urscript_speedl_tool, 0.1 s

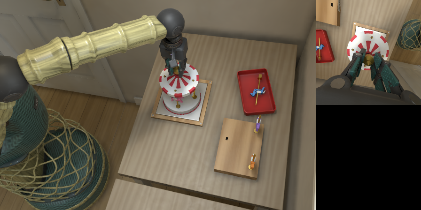R -71 953 699, -1 100 1, -95 -1 32, 25. Camera 1177, -13 86 50, 99 15 0

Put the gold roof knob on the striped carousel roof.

speedl(in_tool([0.002, 0.000, 0.000, -0.01, -0.01, 0.02]), a=5)
rq_move(171)
